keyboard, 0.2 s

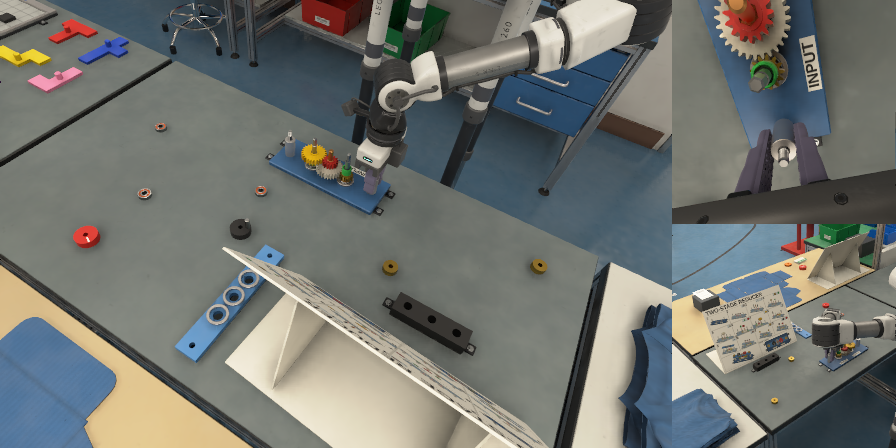R 128 616 591, 0 100 0, 51 0 86, 21. Base. Camera 662, 7 79 61, 100 -9 0

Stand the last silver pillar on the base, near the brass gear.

> d1 f7 x21
